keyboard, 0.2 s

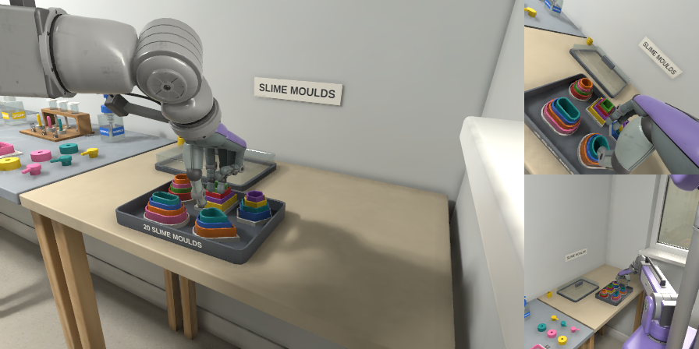R -78 217 461, 1 100 0, 28 0 96, 38, tips 15 21 122, 24 74 123, 7 74 123, -9 31 78, -18 32 69. Base. Camera 293, 1 37 93, 100 -3 0

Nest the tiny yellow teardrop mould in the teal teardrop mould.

> a12 r2 w38 e1 x1
